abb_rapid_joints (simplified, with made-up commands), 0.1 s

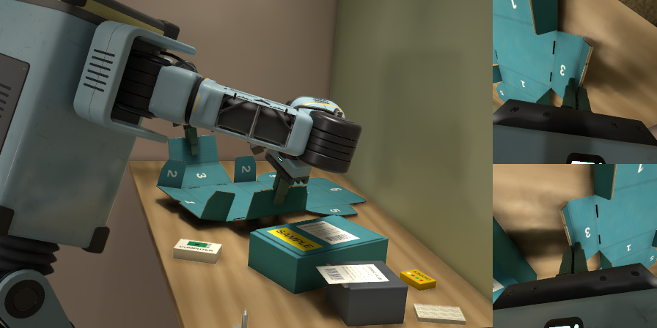R joints 92 47 -84 108 82 -69 67, 470 -160 893, 5 31 -95, 13 94 32, 2. L joints 99 49 -91 88 99 -71 28, 528 246 894, -4 -32 -95, 13 94 -32, 2. Torso joints 455. Base. Camera -708 -1408 1444, 63 73 -27, 77 -64 7
T_ROB_R: MoveAbsJ [92.1,47.3,-84.1,108.0,82.4,-69.2,66.9], v10, fine, tool0;
T_ROB_R: g_MoveTo 2.0;
T_ROB_L: MoveAbsJ [99.4,48.7,-90.6,87.9,99.3,-71.1,27.8], v10, fine, tool0;
T_ROB_L: g_MoveTo 1.9;
Set_torso [454.7];
Set_base [0.0,0.0,0.0];

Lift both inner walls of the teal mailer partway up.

T_ROB_R: MoveAbsJ [97.9,37.9,-85.0,105.6,82.3,-78.9,74.4], v400, fine, tool0;
T_ROB_R: g_MoveTo 0.0;
T_ROB_L: MoveAbsJ [105.1,43.7,-93.0,92.5,94.8,-75.9,39.7], v300, fine, tool0;
T_ROB_L: g_MoveTo 0.0;
Set_base [-0.2,0.0,0.0];
